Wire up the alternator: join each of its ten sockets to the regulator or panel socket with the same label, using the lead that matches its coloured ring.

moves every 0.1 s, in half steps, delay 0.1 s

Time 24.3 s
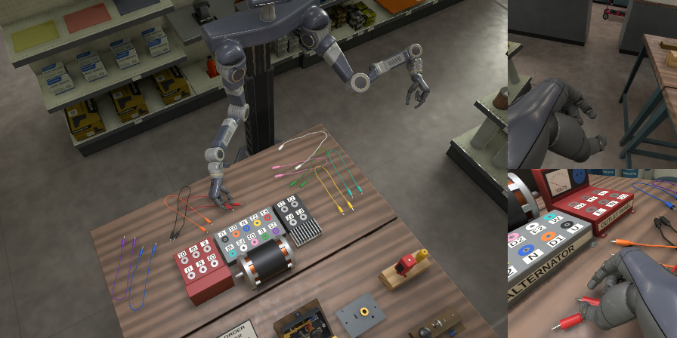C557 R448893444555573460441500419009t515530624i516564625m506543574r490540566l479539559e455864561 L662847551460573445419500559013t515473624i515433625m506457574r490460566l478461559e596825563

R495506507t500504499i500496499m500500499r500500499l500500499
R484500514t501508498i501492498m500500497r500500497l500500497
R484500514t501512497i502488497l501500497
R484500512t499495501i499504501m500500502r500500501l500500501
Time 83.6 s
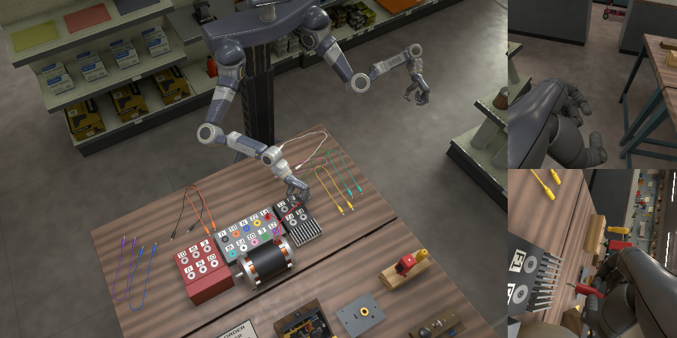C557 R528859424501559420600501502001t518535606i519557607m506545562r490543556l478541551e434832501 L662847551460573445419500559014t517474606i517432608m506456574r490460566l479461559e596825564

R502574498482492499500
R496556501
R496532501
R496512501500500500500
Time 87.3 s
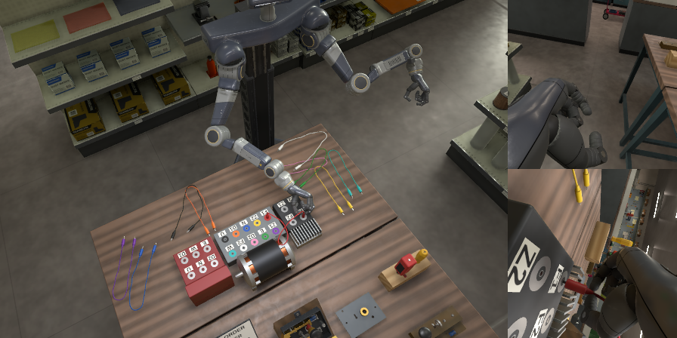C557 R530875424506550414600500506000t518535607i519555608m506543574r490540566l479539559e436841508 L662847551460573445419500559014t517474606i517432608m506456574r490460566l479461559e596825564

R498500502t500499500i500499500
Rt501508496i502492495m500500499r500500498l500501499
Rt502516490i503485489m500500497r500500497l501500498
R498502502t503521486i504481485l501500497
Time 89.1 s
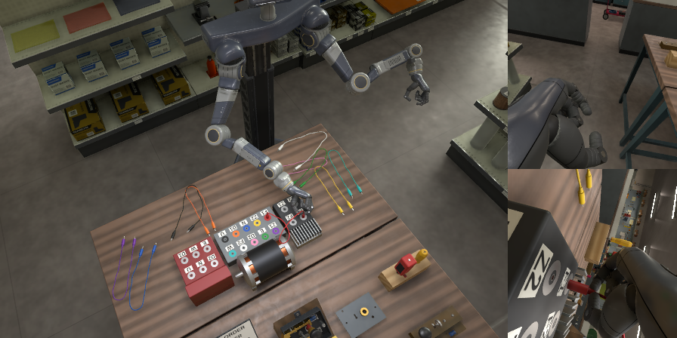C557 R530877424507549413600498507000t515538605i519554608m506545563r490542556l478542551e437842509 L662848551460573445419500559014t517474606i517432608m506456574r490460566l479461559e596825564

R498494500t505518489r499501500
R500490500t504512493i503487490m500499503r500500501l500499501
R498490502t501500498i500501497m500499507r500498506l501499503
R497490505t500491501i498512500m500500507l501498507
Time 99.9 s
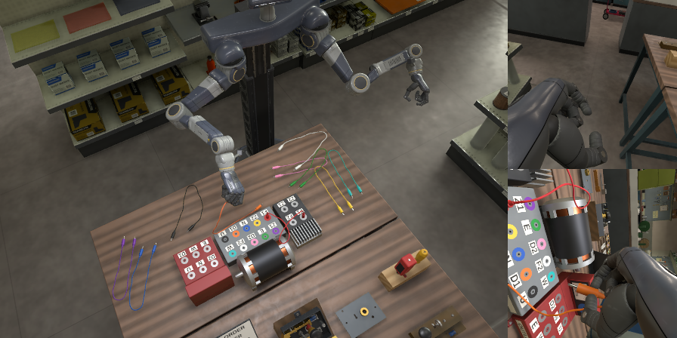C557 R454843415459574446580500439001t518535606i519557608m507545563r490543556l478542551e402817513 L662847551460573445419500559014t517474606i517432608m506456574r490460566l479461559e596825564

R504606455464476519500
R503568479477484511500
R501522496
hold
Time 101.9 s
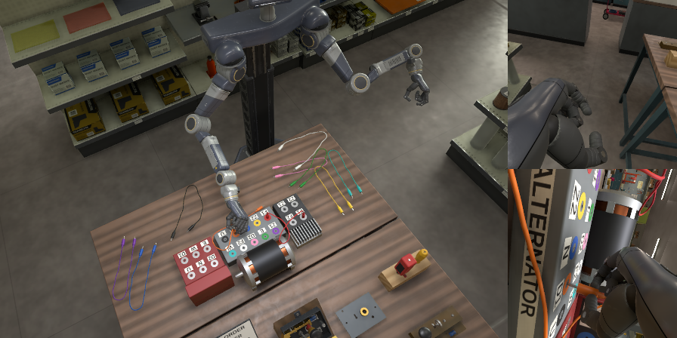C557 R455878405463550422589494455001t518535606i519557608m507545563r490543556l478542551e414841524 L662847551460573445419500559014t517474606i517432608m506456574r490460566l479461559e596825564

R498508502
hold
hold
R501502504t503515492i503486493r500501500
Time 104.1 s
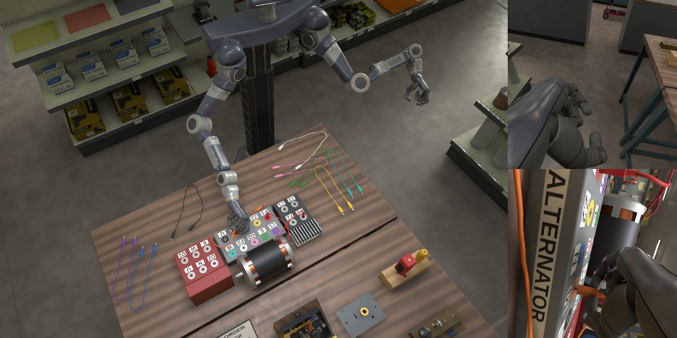C557 R456880406463550422589496455004t517534606i519559609m507545563r490543556l478542551e414842525 L662847551460573445419500559014t517474606i517432608m506456574r490460566l479461559e596825564

R500464500503500508500t500494501i499506499m500499502r500499501l500499501
R500472502503500506500t500496500i498505500m500499505r500499502
Rt501499499i499503500m500498507r500498506l500498505
Rm500499507r500499504l500499504
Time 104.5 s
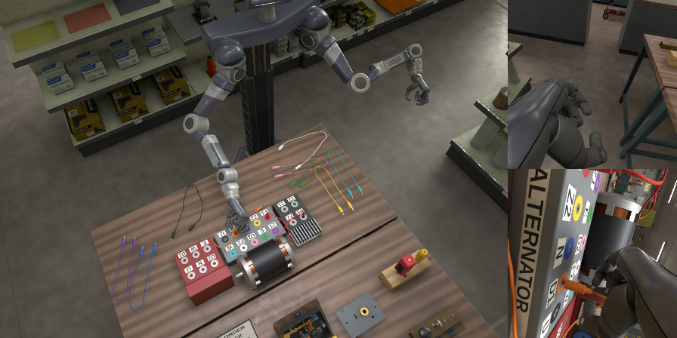C557 R456875406461550423589500455011t517529607i518564608m507544567r490542558l478540553e412838522 L662847551460573445419500559014t517474606i517432608m506456574r490460566l479461559e596825564

Rm500500506r500499507
Rr500499505l501499503
Rm499500502r500499503l501499503
Rt500505500i501495500m499500501r500500502l501499504
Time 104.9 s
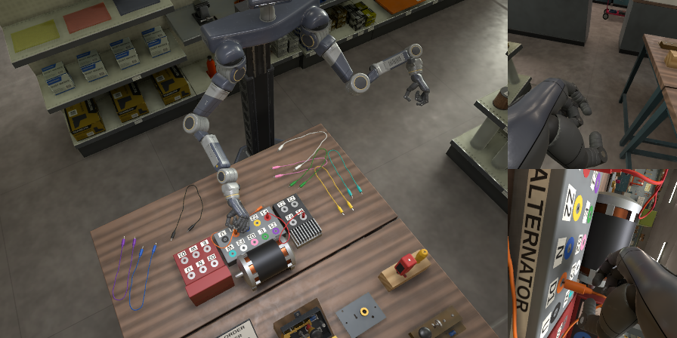C557 R456875406461550423589500455010t518529606i518564608m507543573r490540565l479539557e412838522 L662847551460573445419500559014t517474606i517432608m506456574r490460566l479461559e596825564

R498500500r500500501
Ri501495500m500500501
Rt500502500i500495500
R500500502i500495500
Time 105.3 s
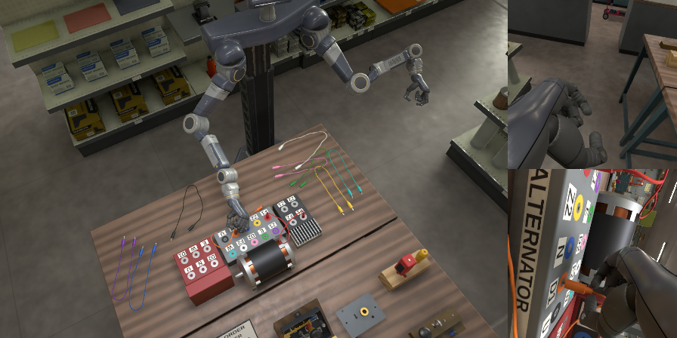C557 R455875406461550423589500455002t518534606i519559608m506543574r490540566l479539560e412838522 L662847551460573445419500559014t517474606i517432608m506456574r490460566l479461559e596825564

Rt500502500i500495500
Rt500503500i501494499
R498500502t500503500
Rt500499499i500499499
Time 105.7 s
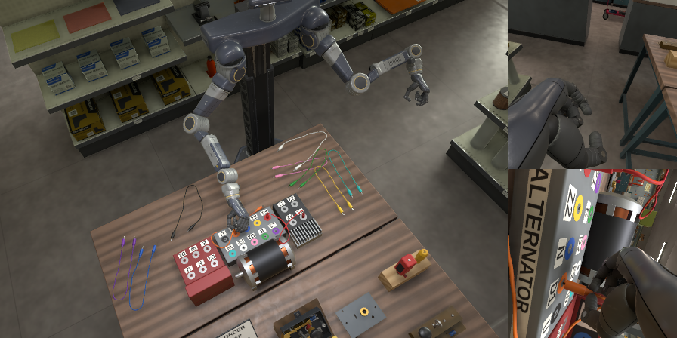C557 R456875406461550423589500455000t518536607i519554608m506543574r490540566l479539560e412838522 L662847551460573445419500559014t517474606i517432608m506456574r490460566l479461559e596825564

Rt501507496i502492495m500500499r500500499l500501498
R498502502t502515491i503485490m500500497r500500497l501500497
R498504502t503520488i504481486l501500497
R498508502t502520487i502480485m500500497r500500497l501500497
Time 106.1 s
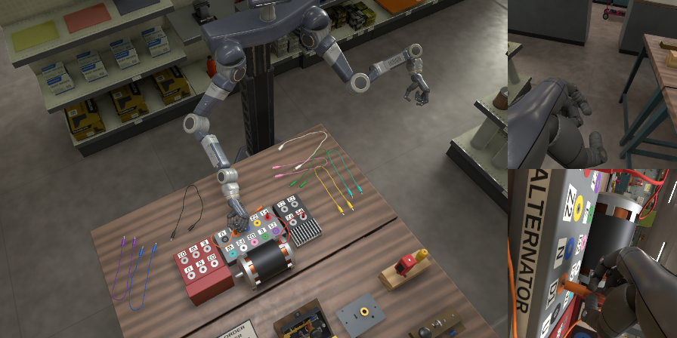C557 R456875406461550423589500455000t517537606i519553609m506543572r490540564l479539557e412838522 L662847551460573445419500559014t517474606i517432608m506456574r490460566l479461559e596825564

R496510503t503520487m500500497r500500497
R497514505m500500497r500500497l500500498
R495520505m500500497r500500497l500500498
R495522505
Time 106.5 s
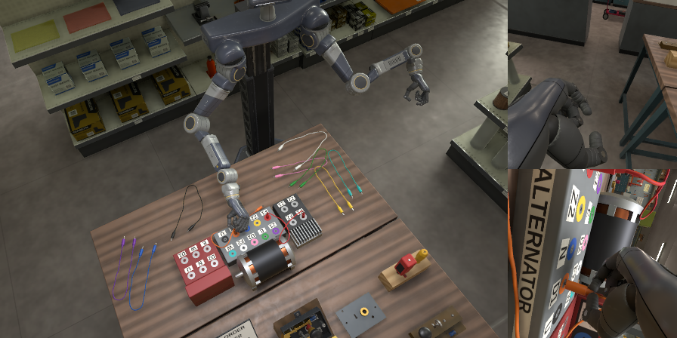C557 R455877406461550422589500455000t517538605i519554609m506543568r490540560l479539555e412839523 L662847551460573445419500559014t517474606i517432608m506456574r490460566l479461559e596825564

R494520503i505479484m500500497r500501497l500501498
R492524503
R490528503t504519488m500500497l500501498
R490530503m500501498r499501498
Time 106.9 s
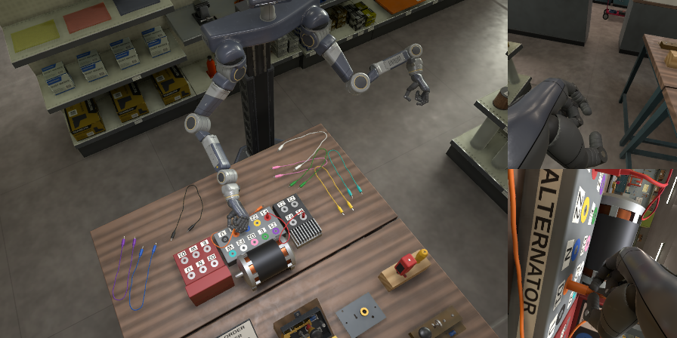C557 R455877406462549422590499456000t516538605i519554609m506543565r491541558l479540552e413840523 L662847551460573445419500559014t517474606i517432608m506456574r490460566l479461559e596825564

hold
hold
R496510501m500501499r500502499l500501499
R500494500r500501500l500501500
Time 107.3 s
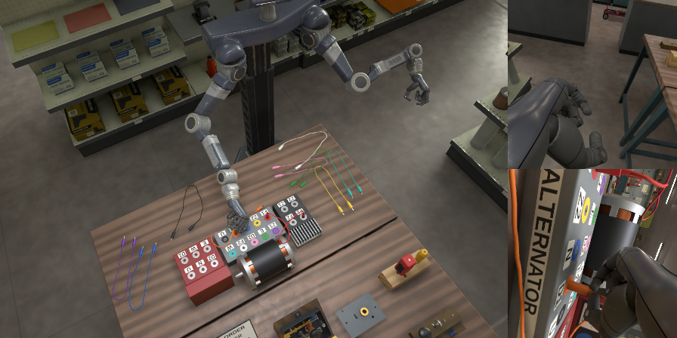C557 R456877406461550423589500455000t516538605i519554609m506545563r490542556l478541551e413839523 L662848551460573445419500559014t517474606i517432608m506456574r490460566l479461559e596825564

R500490500t504512494i504486489m500500502r500500501l500500501
R500490500t501499499i500502496m500498504r500498506l501499505
R498488502t500490500i499513498m500500507l501497505
Rt499490500i498515499m500500505l501499506
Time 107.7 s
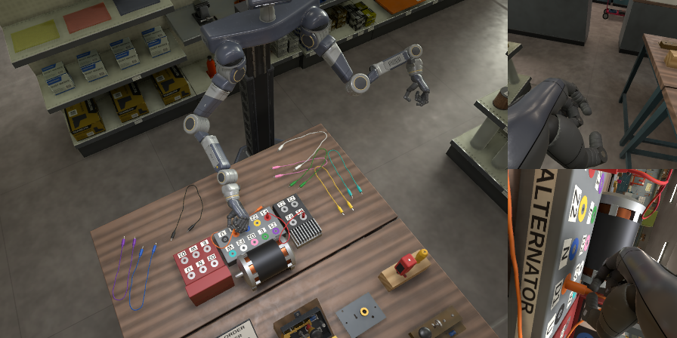C557 R455876406461550423589500455000t518536605i519557606m506543567r490541561l479540555e412839522 L661847550460573445419500559014t517474606i517432608m506456574r490460566l479461559e596825563

R501492504t499489502m500500503r500500502
R501490504t500495501i499504501m500499505r500500502l500500503
R503476508t500498501r500500502
R506458515m500500503r500500502e484484498
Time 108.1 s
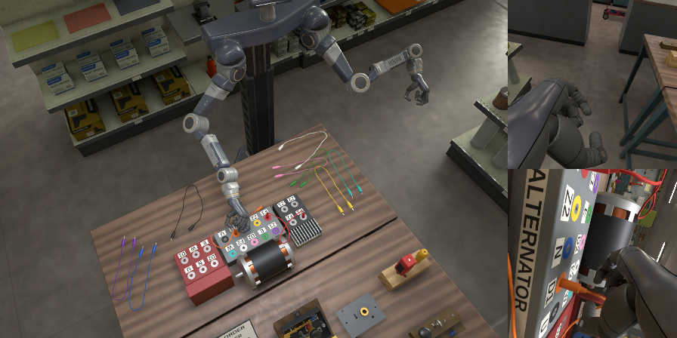C557 R456873407461550423589500455015t517526607i517568608m506543573r490541564l479539559e411838522 L662847551460573445419500559014t517474606i517432608m506456574r490460566l479461559e596825564

R510436527r500500502e478478499
R513418535e476474499
R517410536e477472497
R517414534e481472493
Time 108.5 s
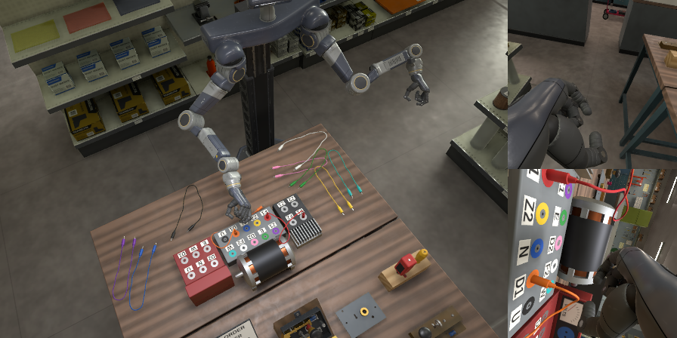C557 R459857413461550423589500455015t517526607i517568608m506543574r490541565l479539559e406832523 L661847551460573445419500559014t517474606i517432608m506456574r490460566l479461559e596825564

R512430527e484476490
R507450519e491482491
R504474512e497490494
hold
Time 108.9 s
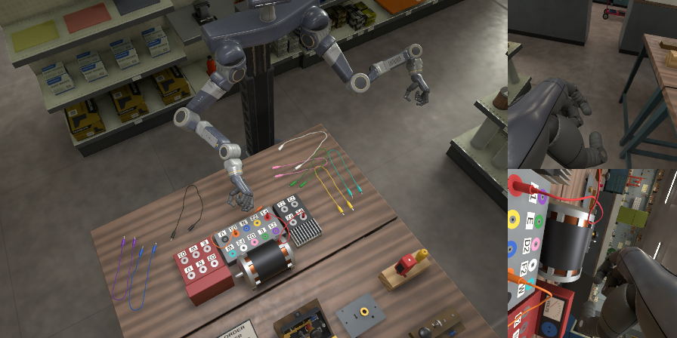C557 R461845417461550423589500455015t517526607i517568608m506543574r490541566l479539559e403828522 L662847551460573445419500559014t517474606i517432608m506456574r490460566l479461559e596825564

R500498502
hold
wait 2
B500497499
B501489497
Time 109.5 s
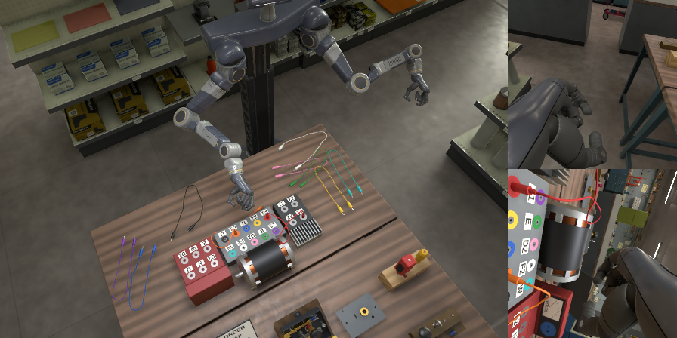C557 R461845417461550423589500455015t517526607i517568608m506543574r490541566l479539559e403828522 L661847550460573445420500559014t517474606i517432608m506456574r490460566l479461559e595825563

R496500501 B501476493
B502464489
B502454486
B503446484
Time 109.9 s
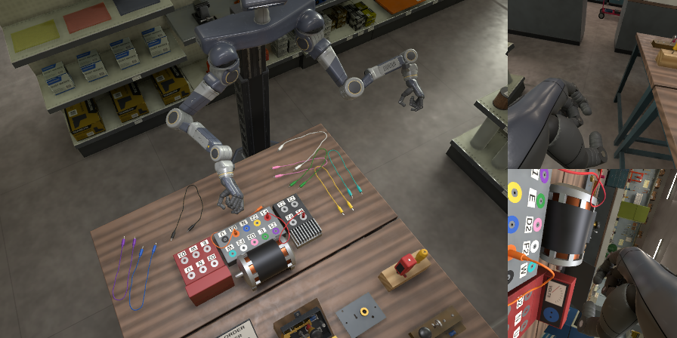C557 R444845411458550424588500452015t517526607i517568608m506543574r490541566l479539559e388828517 L648848538458573446421500562014t517474606i517432608m506456574r490460566l479461559e582825553

B503441483
B503440482
B503441483
B503444484
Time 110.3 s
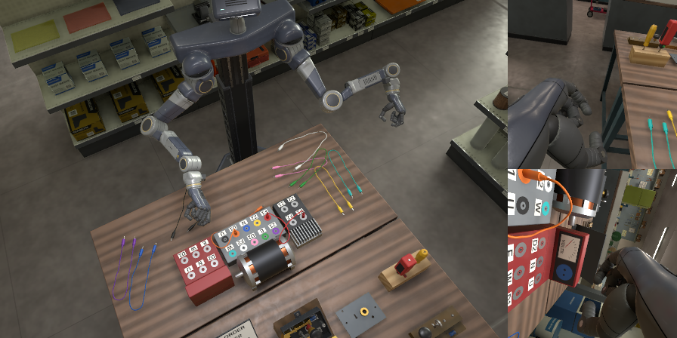C557 R410846400455550426585500448015t517526607i517568608m506543574r490541566l479539559e361828509 L621847516455573449425500566014t517474606i517432608m506456574r490460566l479461559e557825535

B502450485
B502459487
B501470490
B501481494
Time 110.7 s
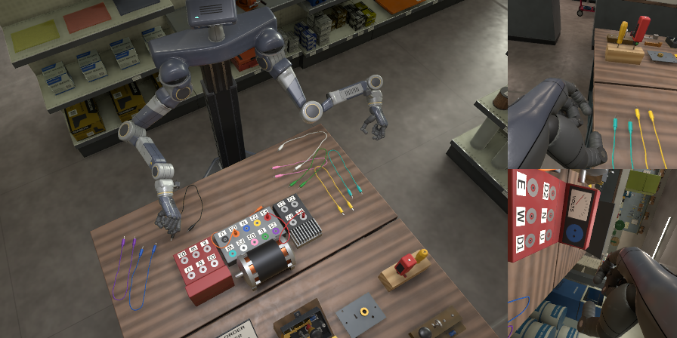C557 R386846393452551428583500444015t517526607i517568608m506543574r490541566l479539559e342828505 L601847501454574451427500569014t517474606i517432608m506456574r490460566l479461559e538825523

B501492497
B506494494
B514487484
B523475473
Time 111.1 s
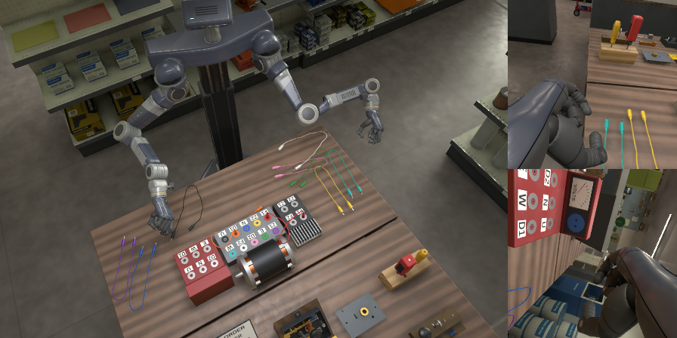C557 R381844393450549429582500442015t517526607i517568608m506543574r490541566l479539559e337828503 L599848495452573451429500570014t517474606i517432608m506456574r490460566l479461559e534825516

B531465463
B537458456
B540455452
B541454450
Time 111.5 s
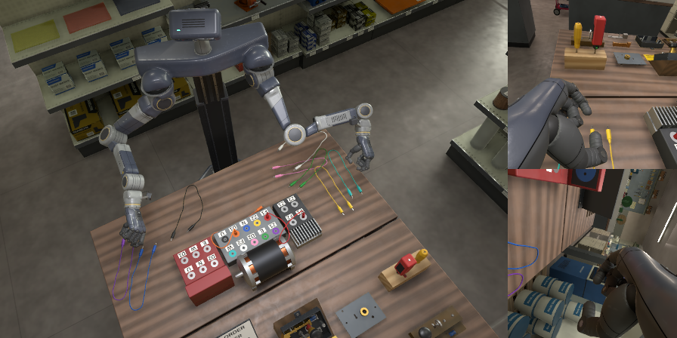C557 R345846379441550437574500432015t517526607i517568608m506543574r490541566l479539559e318828496 L574847453446573458439500579014t517474606i517432608m506456574r490460566l479461559e515825484

B539455451
B536459455
B531465462
B525473470
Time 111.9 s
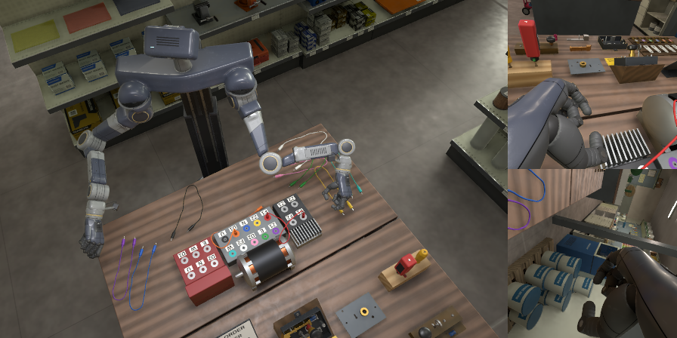C557 R308846373433550445564500423015t517526607i517568608m506543574r490541566l479539559e298828493 L545847415441573466450500587014t517474606i517432608m506456574r490460566l479461559e491825453

B517482479
B508492490
hold
hold
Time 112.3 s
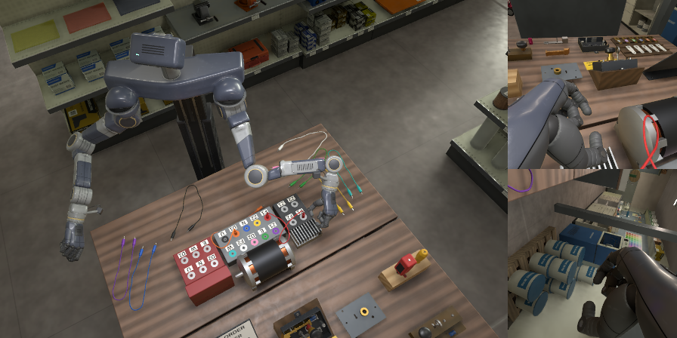C557 R299845373431550447561500421015t517526607i517568608m506543574r490541566l479539559e292828492 L537847405440573468453500588014t517474606i517432608m506456574r490460566l479461559e484825445

hold
hold
hold
hold
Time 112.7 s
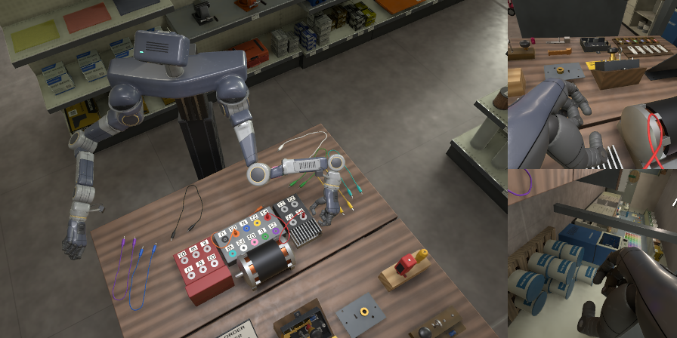C557 R299845372431550448561500421015t517526607i517568608m506543574r490541566l479539559e292828492 L537847405440573468453500588014t517474606i517432608m506456574r490460566l479461559e484825445

hold
hold
hold
L485500510
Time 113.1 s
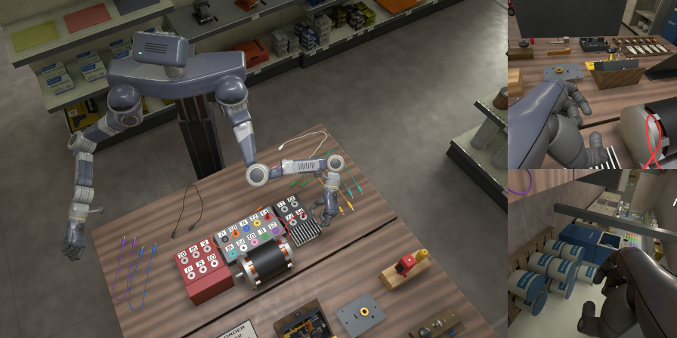C557 R299845372431550447561500421015t517526607i517568608m506543574r490541566l479539559e292828492 L537847405440573468453500588014t517474606i517432608m506456574r490460566l479461559e484825445

L466500519500498500500
L446500530501490496500
L429500538505478493500
L416500546509466489500e374542512
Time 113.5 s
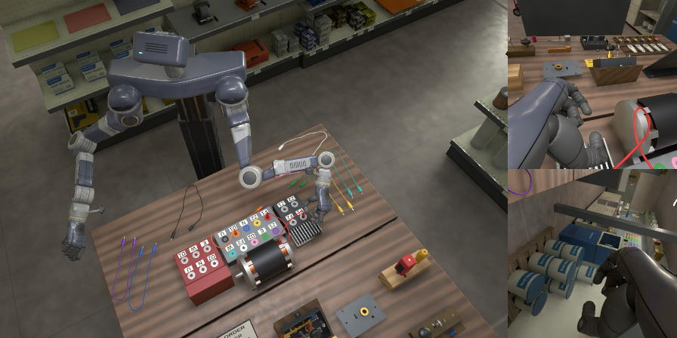C557 R299845372431550448561500421015t517526607i517568608m506543574r490541566l479539559e292828492 L527848411445575464446500584014t517474606i517432608m506456574r490460566l479461559e470831446

L410500549512456486500e355542528
L414500548514456488500e356544551
L422500545513458490500e369542571
L429500540513460492500e374530582
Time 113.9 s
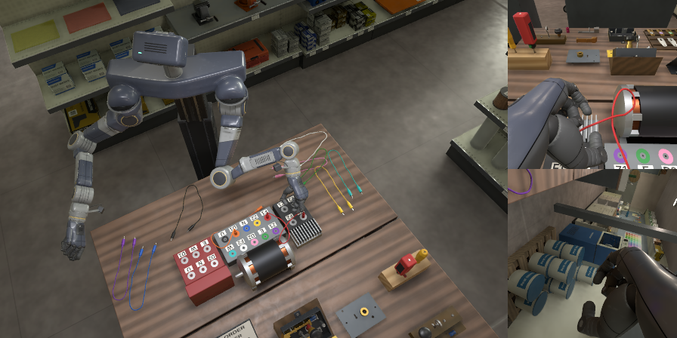C557 R298845372431550448561500420015t517526607i517568608m506543574r490541566l479539559e292828492 L509848420466583457422500562014t517474606i517432608m506456574r490460566l479461559e440840456

L433502538513462492500e379512588
L434502535513464492500e377490590
L432508536513464494500t500495500i500505500e369456589
L430518536516462496500e371432603
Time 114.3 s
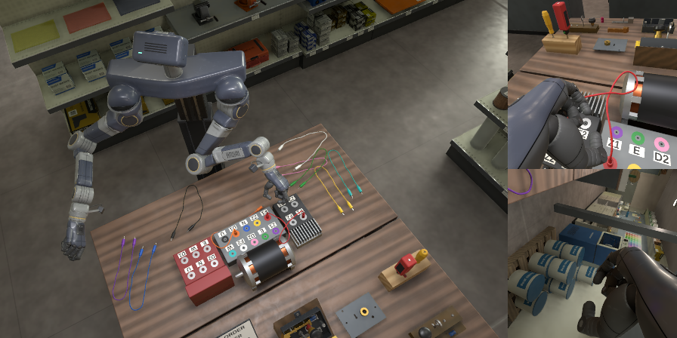C557 R299845372431550448561500421015t517526607i517568608m506543574r490541566l479539559e292828492 L495849428483589457407501537013t517473606i517433608m506456574r490460566l479461559e412838476

L430528536518460498500
L436548533520456497500i500505500
L441570528522452499500t500499500i500505500
L454586519522452499500t500498500i500505500e466446545
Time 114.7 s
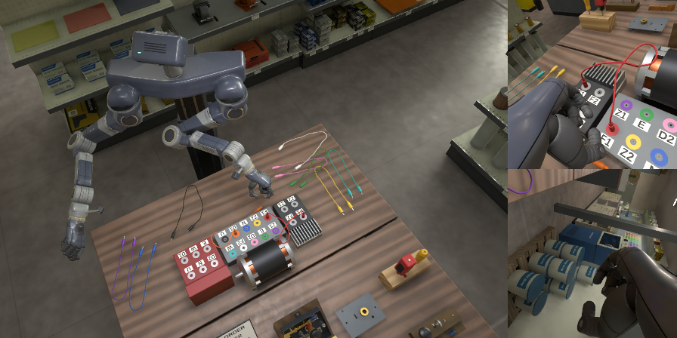C557 R298845373431550447561500421015t517526607i517568608m506543574r490541566l479539559e292828492 L481859436498594467400499505005t517469606i518440608m506456574r490460566l479461559e393821499

L469594508522450501500t500497500i500504500e490480499
L482592502521448503500t500497500e504498459
L492584501519448505500t500497500i500501500
L498566502517458506500t500497500
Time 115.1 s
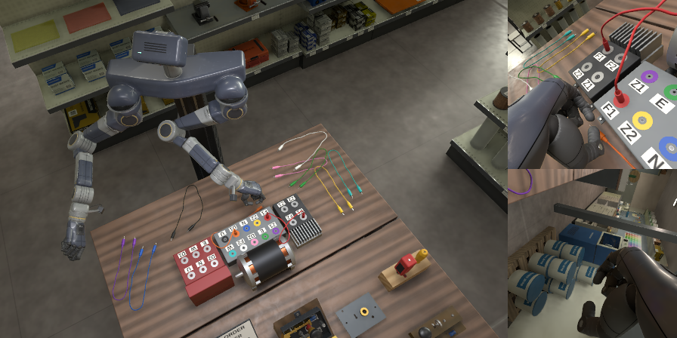C557 R299846372431550447561500421015t517526607i517568608m506543574r490541566l479539559e292828491 L477879438506598483405500467001t517465607i518443608m506456574r490460566l479461559e393820494

L498546502511468505500t501498498i501504498
L501526504506482503500t500499500i500501500
Lt501498499i501503499
Lt500499501i500498501
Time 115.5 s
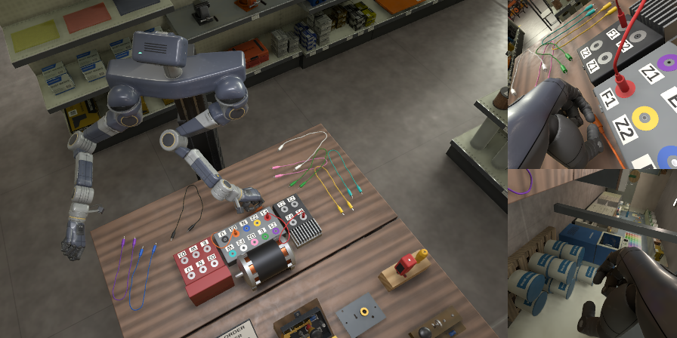C557 R298845372431550447561500421015t517526607i517568608m506543574r490541566l479539559e292828492 L477885438506599490411501453000t518463606i519445608m506456574r490460566l479461559e395821487

hold
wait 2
L502500500
hold
hold
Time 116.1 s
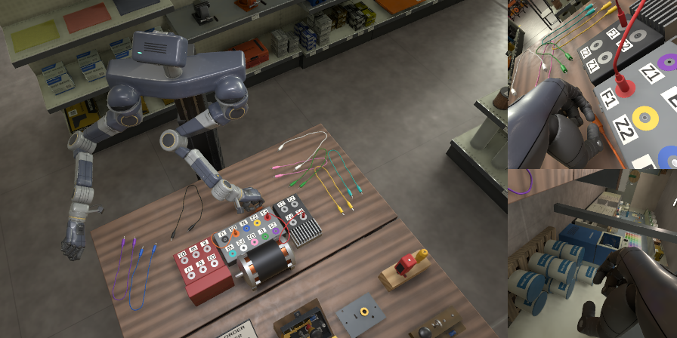C557 R298845372431550447561500421015t517526607i517568608m506543574r490541566l479539559e292828492 L477885438506599490411501454000t518462606i519443608m506456574r490460566l479461559e395821487

L502500502
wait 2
L510510501
L516520498
L512532498
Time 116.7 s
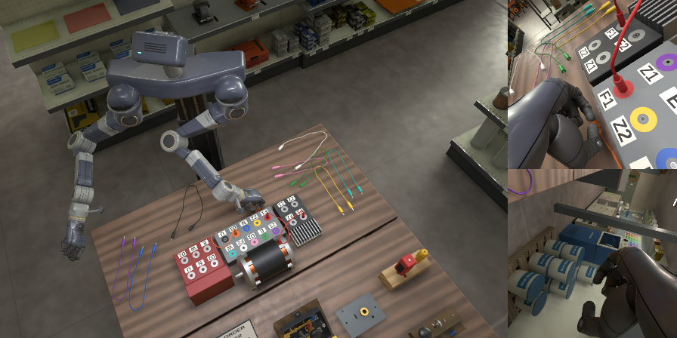C557 R298845372431550447561500421015t517526607i517568608m506543574r490541566l479539559e292828492 L478888437506599490411501454000t518462606i519443608m506456574r490460566l479461559e396823485

L506540501
L502542502e508514499
L502538502
L500528502
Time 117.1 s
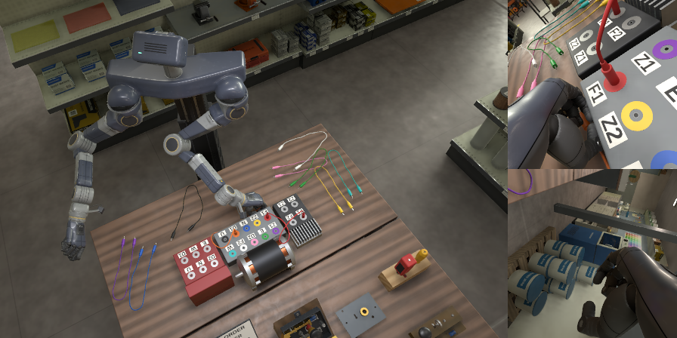C557 R298845372431550447561500421015t517526607i517568608m506543574r490541566l479539559e292828492 L479896437506599490411501454000t518462606i519443608m506456574r490460566l479461559e398826485

L501520504
L499512510
L496502517
L491498525
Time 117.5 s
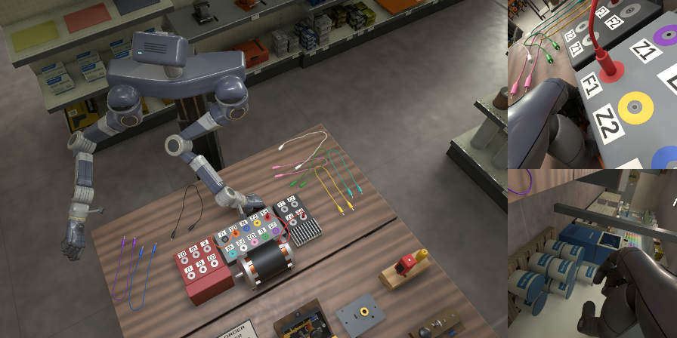C557 R298845372431550447561500421015t517526607i517568608m506543574r490541566l479539559e292828492 L478899439506599490411501454000t518462606i519443608m506456574r490460566l479461559e398827487

L489500534
L487500538
L485500538
L487500538
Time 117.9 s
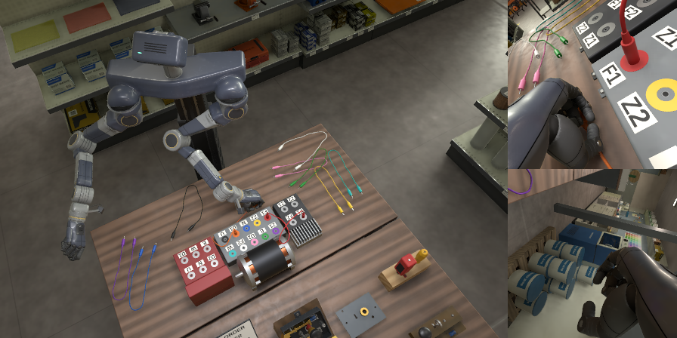C557 R298845372431550447561500421015t517526607i517568608m506543574r490541566l479539559e292828492 L475899446506599489411501454000t518462606i519443608m506456574r490460566l479461559e396826494

L487498538e486484528
L489498536
L492498527
L498486512
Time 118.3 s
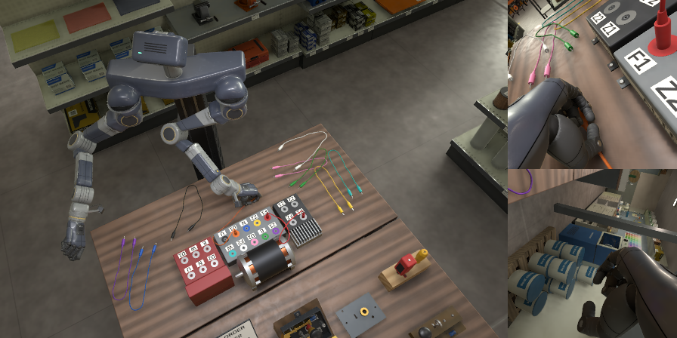C557 R298845372431550447561500421015t517526607i517568608m506543574r490541566l479539559e292828492 L472899453506599489411501454000t518462606i519443608m506456574r490460566l479461559e393823500

L502470500
L504446497
L505430503
L516426514
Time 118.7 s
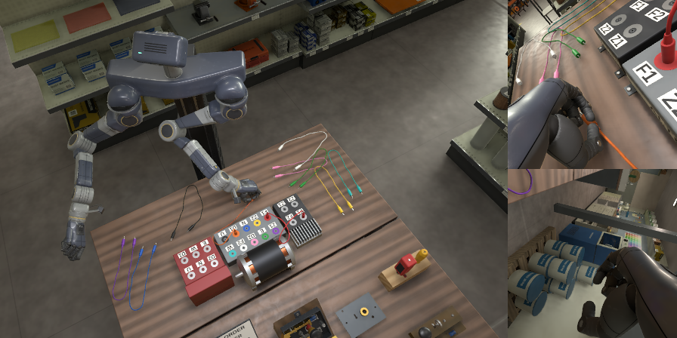C557 R299845372431550447561500421015t517526607i517568608m506543574r490541566l479539559e292828492 L473888453506599490411501454000t518462606i519443608m506456574r490460566l479461559e391819501

L532432526
L549446534
L553462533e502494473
L537480521
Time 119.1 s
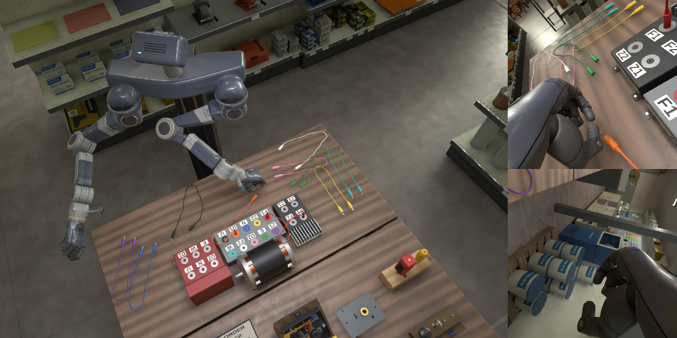C557 R298845372431550447561500421015t517526607i517568608m506543574r490541566l479539559e292828492 L481876459506599490411500454000t518462606i519443608m506456574r490460566l479461559e391816497

hold
hold
hold
Rt500501500i500499500 L502480502t500505500i499496500
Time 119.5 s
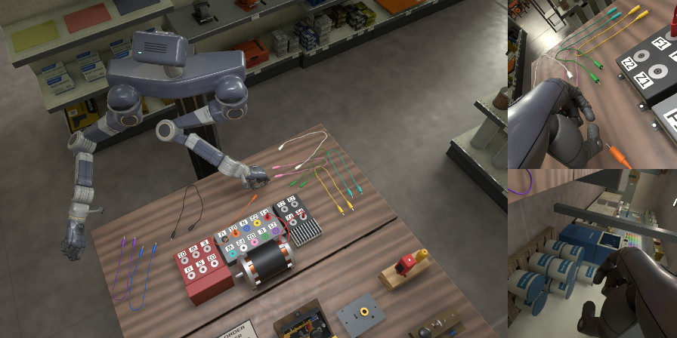C557 R298846372431550447561500421015t517526607i517568608m506543574r490541566l479539559e292828492 L483875460506599490411501454000t518462606i519443608m506456574r490460566l479461559e391816497

Rt500504499i500496499m500500499l500500499 L504458501498502500500t499512501i498489500
Rt500501500i500499500m500501500l501500500 L506436501498508500500
Rt501504498i501496498m500500499r500500499l500500499 L512418498496516499500
Rt501500500i500501500m500500501r500500501l500500501 L535414491492526497500t500502499
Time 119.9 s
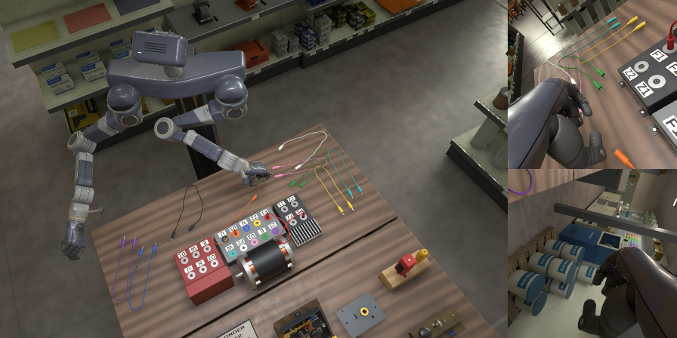C557 R298845372431550447561500421012t517528606i517566607m506544573r490541565l479539559e292828492 L484862459506599488409500459014t517474607i517433608m506456574r490460566l479461559e389812496

R505498503t500499500 L562420481490534497500
R521500509 L587444474490536497500
R543500518 L604468467488538498500
R567502531503498495500 L612486466488538498500
